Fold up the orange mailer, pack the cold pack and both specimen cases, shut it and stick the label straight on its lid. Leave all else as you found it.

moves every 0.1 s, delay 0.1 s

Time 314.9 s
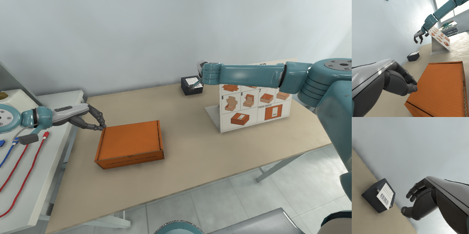C547 R536584398525582552478453585026t515527624i521567625m504567625e589541312 L432592322542591508454529416000t515459625i522449626m504450625e371545234 E486547

Lt501489496i498508497m500503499
Lt501496498i500503498m499500500
R500507501504500501500 Lt501500499i501502499m499499500
R500519503510500502500e499515500 Li501502499
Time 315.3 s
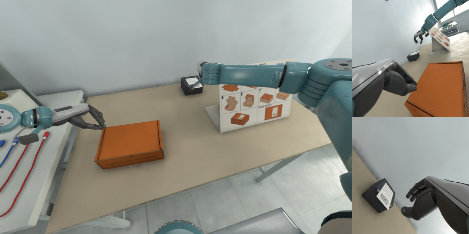C547 R536584398525581552478452585026t515527624i521567625m504567625e589542312 L432592322542590508454529416000t514458624i521449625m504451625e371545234 E486547

R500529504515500504500e497524500
R499532504516500504500
R499532504516500504500 Lm501501500
R498531505517500504500
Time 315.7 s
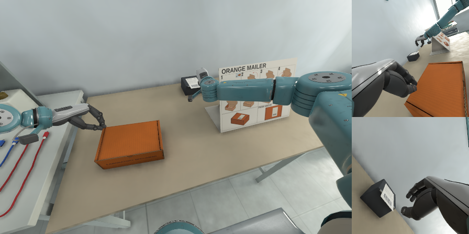C547 R535595400521570568481435573026t515527624i521567625m504567625e587553311 L432592322542591508454529416000t514459623i522449625m504451624e371545234 E486547

R498530507517500504500
R497528510517500504500e474531499
R496522514515500504500
R494513521511500503500 Lt500497499
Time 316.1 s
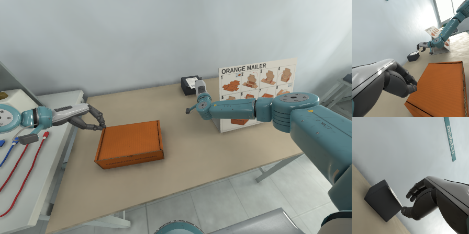C547 R534607404517553583486418555026t515527624i521567625m504567625e577567311 L432592322542591508454529416000t515459623i522449625m505451625e371545234 E486547

R494506523506500501500
R495502520
R497500513
R498499506
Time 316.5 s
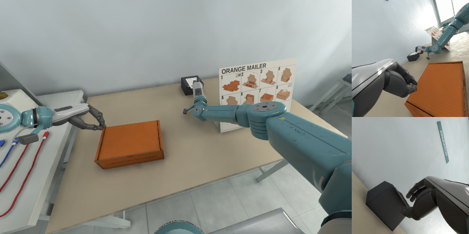C547 R532609413516546587487413548026t515527624i521567625m504567625e565571311 L432592322542591508454529416000t515459623i522449625m505451625e371545234 E486547

hold
hold
hold
Rt500503500i500496500m500495500 Lt501497500
Li499503499
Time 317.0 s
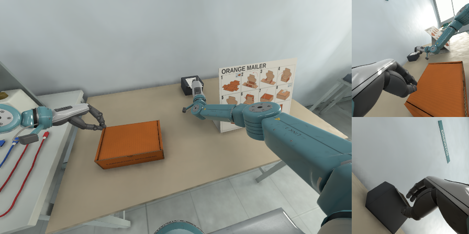C547 R531609414516546587487413548026t515527624i521567625m504567625e565571311 L432592322542591508454529416000t515459623i522449625m505451625e371545234 E486547

Rt500503500i500496500m500495500
Rt500503500i500496500m500495500
Ri500496500m500495500
Rt500503501i500496500m500495500
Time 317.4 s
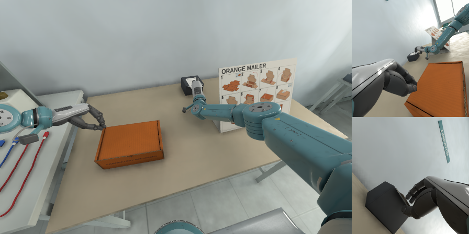C547 R531609414516546587487413548016t515531624i521562625m504560625e565571311 L432592322542590508454529416000t515459624i521449625m505451625e371545234 E486547

Rt500503501i500495500m500495500
Rt500504500i500495500m500495500
Rt500506500i500495500m500495500
Rt499506500i500495500m500496500 Li500502499
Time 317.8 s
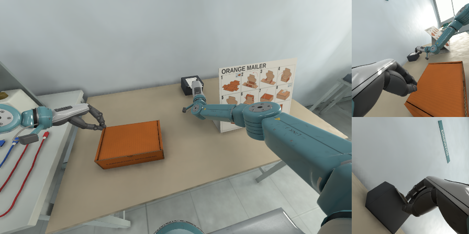C547 R531609414517546587487413548006t516534625i521556626m504554625e565571311 L432592322542590508454529416000t515459624i521449625m505451625e371545234 E486547

Rt499505500i500500499m500497500
Rt500506500m500499500
Rt501506498i500494498m500498498
R501501501t502512495i499489497m500495497
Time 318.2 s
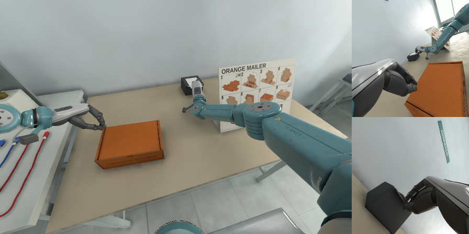C547 R531609414516546587487413548002t515538625i521556625m504553626e565571311 L432592322542590508454529416000t515459624i522449625m505451625e371546234 E486547

Rt502517493i499485496m501492496
Rt502517493i499486495m501492496
hold
hold
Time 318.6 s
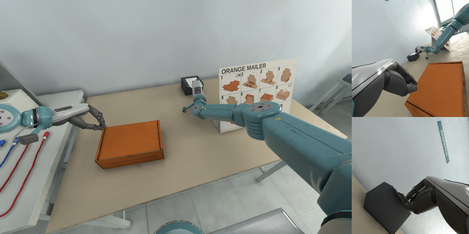C547 R531608414516546588487413548000t516540624i522553626m505551625e565571311 L432592322542590508454529416000t515459624i522449625m505451625e371546234 E486547

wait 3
R500504500499500500500
hold
hold
R500502499
R500500498
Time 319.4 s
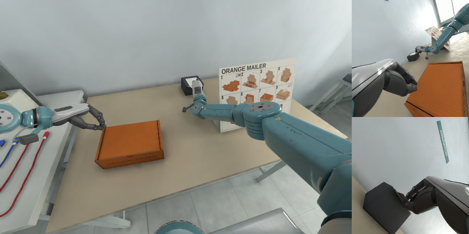C547 R531608414516545588488413547000t516540624i523553626m505551625e565571311 L432592322542590508454529416000t515459624i522449625m505451625e371546234 E486547

R501496496
R501490493
R502482489
R503473487t501512495i498491495m500495497e526480503
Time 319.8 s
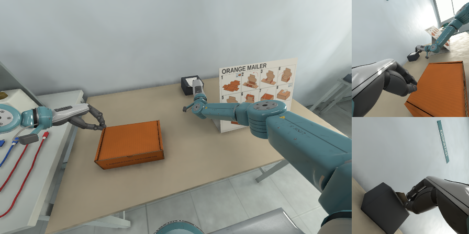C547 R532605412516546587487413548000t516541624i523551625m505551625e571568311 L432592322542590508454529416000t515459624i522449625m505451625e371545234 E486547

R504468486t501511496i498492496m500495498e528477502
R504463483t501513495i498491496e529477500
R505464481t501515494i498490496m500494497e528479497
R505470482e523483496
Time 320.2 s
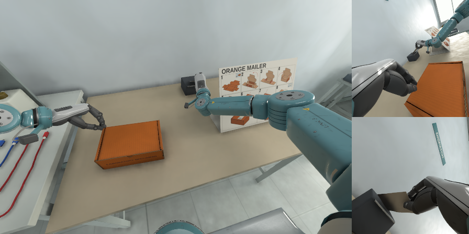C547 R533591405516546587488413548000t516541624i522552625m505550625e584558311 L432592322542590508454529416000t515459624i522449625m505451625e371545234 E486547

R504481488
R502492495
Rt501513495i499491496
Rt501510496i499493497m500496498
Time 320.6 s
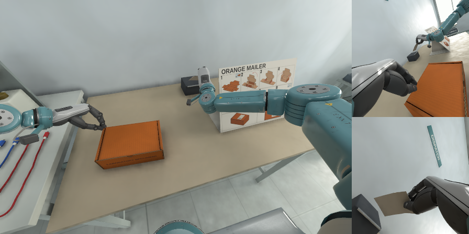C547 R535584401516546587488413548000t516541624i521552625m504550625e588556311 L432592323542590508454529416000t515459624i522449625m505451625e371546234 E486547

hold
R499500500 B496500500
B483500500
B468501500
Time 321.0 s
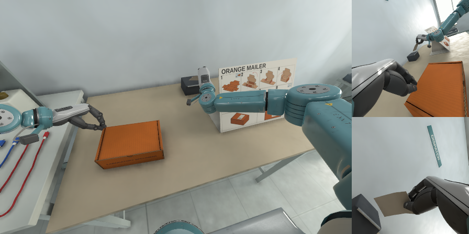C547 R535585401517546587487414549000t516540624i521552625m504550625e588556308 L432592322542590508454529416000t515459624i522449625m505451625e372545232 E486547

B459501500
B460501501
B471500501
B488500500
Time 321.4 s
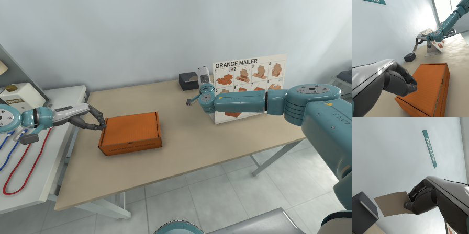C547 R535584401516546587488413548000t516540624i521552625m504550625e587556310 L432592323542591508454529416000t515459624i522449625m505451625e371546234 E486547

hold
hold
hold
hold
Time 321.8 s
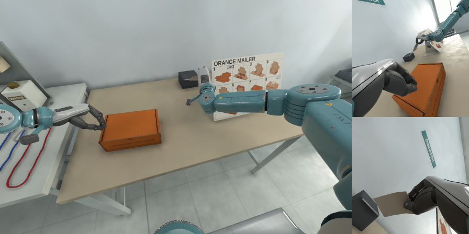C547 R535584401517546587487413548000t516540624i521552625m504550625e587556310 L432592322542590508454529416000t515459624i522449625m505451625e371546234 E486547

hold
Rt500510497
hold
hold
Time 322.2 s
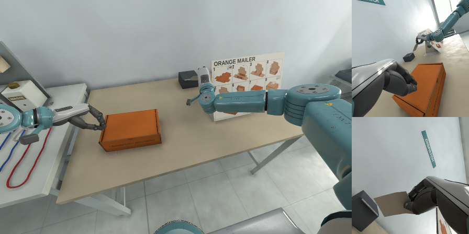C547 R535584401517546587488413548000t515540624i521552625m504550625e587556311 L432592322542590508454529416000t515459624i522449625m505451625e371546234 E486547

R491499484 L498500509
R482499468 L496500519
R479498462500501500500t500511496 L495500522
R479498462t500513495i500491496m501495497e494502502 L495500522
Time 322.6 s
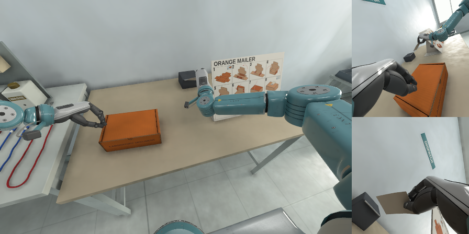C547 R530584392516546587488413548000t515540624i521552625m504550625e588557310 L431592328542590508454529416000t515459624i522449625m505451625e373547239 E486547

R479498461500501500500t500515494i500490496m501494497 L494500522
R479498462 L495501522
R478498462500501500500 L495500522
R478498461e483507504 L495500521
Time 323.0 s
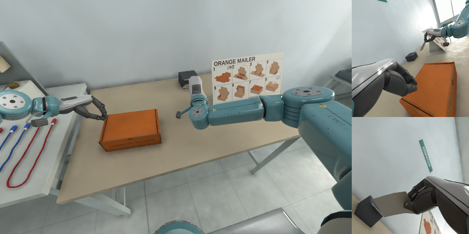C547 R521583376517546587488413549000t515541624i522551625m504550625e584559311 L429592337542590508454529416000t515459624i522449625m505451625e377549247 E486547

R478498461500501500500e480506504 L497500513
R479498462e480513501
R479498462500501499500e480525497
R479498462e479533492
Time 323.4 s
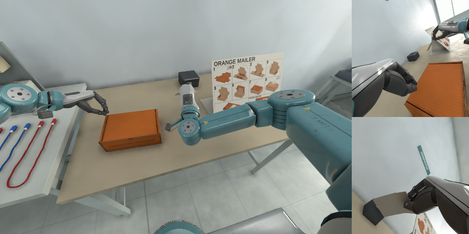C547 R512582359518547587489413549000t515541624i522551625m504550625e576565312 L428592342542590508454529416000t515459624i522449625m505451625e378550250 E486547

R477498464501501500500e476534490
R475498468501501500500e472536486
R468500478500501500500e466536483
R461502489500501500500t500513495i498491496e461533480
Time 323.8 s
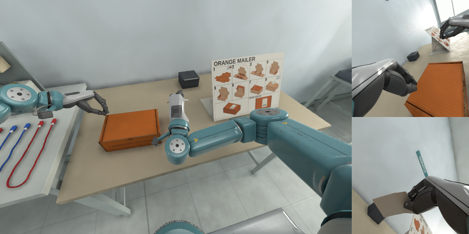C547 R501581344519547586489414549000t515541624i522551625m504550625e564580306 L428592341542591508454529416000t515459624i522449625m505451625e378549249 E486547

R457502493t500512496i498492497m500495497e458530478
R457502494501501500500t500513495i498491496m500494497e457521480
R457503494t501515494i499490496
R456502493
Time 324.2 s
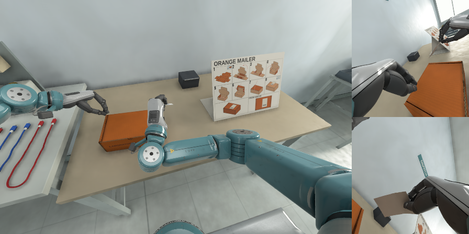C547 R483582341521546586490413549000t515540624i520551625m504550625e545589298 L428592341542591508454529416000t515459624i522449625m505451625e378549249 E486547

R456502493500500500500
R457502493
R457502493e459490485
R460501494500500500500e462488485
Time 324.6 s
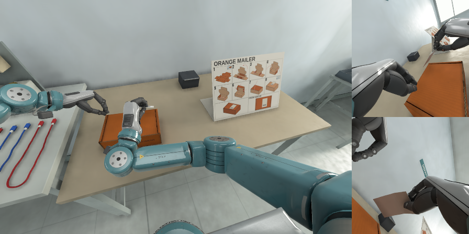C547 R465583338522546586491413549000t515541624i521551625m504550625e527587291 L428592341542591508454529416000t515459624i522449625m505451625e378549249 E486547

R475500496
R491501498
Rt500512495i499491496
Rt500510496i499493497m501495497
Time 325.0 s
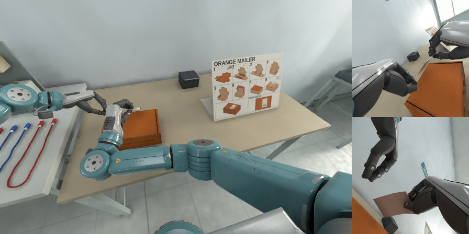C547 R456583337523546586491413549000t515541624i521551625m504550625e521585288 L428592342542591508454529416000t515459624i522449625m505451625e378549249 E486547

hold
Rm500496498
L499500501
hold
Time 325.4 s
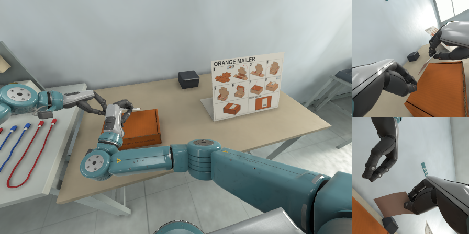C547 R456583337522546586491413549000t515540624i520551625m504550624e521585288 L428592342542591508454529416000t515459624i522449625m505451625e378549250 E486547

hold
hold
R498512501501499493500 L513505507500501500500
R497524502502499487500 L525510514500502500500
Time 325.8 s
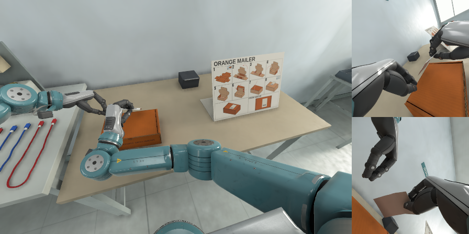C547 R455585337524544586487413548000t515540624i520551625m504550625e521586288 L429593343542590508454529416000t515459624i522449625m505451625e379550251 E486547

R498523501502499490500 L531513517e516502523
R499516497 L528511515500501501500
R500515492 L518505508
R502518489 L506502503
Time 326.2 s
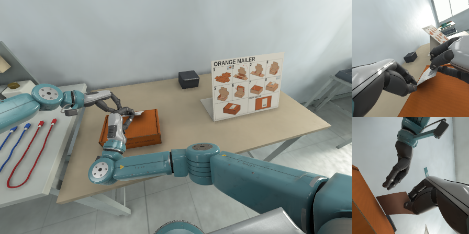C547 R455594336527541587479414546000t515540624i520551625m504550625e520588285 L440597349541591507452528417000t515459624i522449625m505451625e385551259 E486547

R502520488
R502520489
R501515493
R500510496e499508491
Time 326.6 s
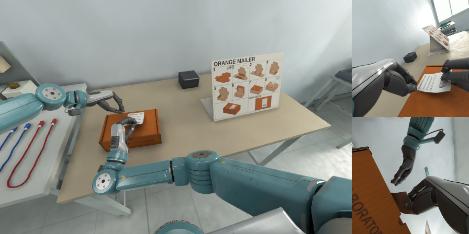C547 R456602332527541587479414546000t515540624i520551625m504550625e521591282 L440597349541591507452528417000t515459624i522449625m505451625e385551259 E486547

R500506498
hold
hold
R500500500
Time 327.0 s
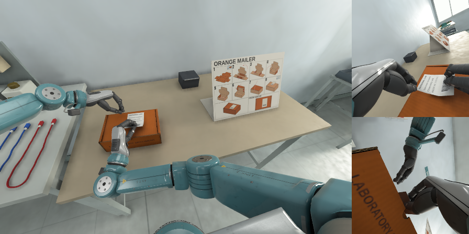C547 R456603331527541587479414546000t515540624i520551625m504550625e521593280 L440597349541591507452528417000t515459624i522449625m505451625e385551259 E486547

L502501500
L514505500i499503499
L526510501
L532512501
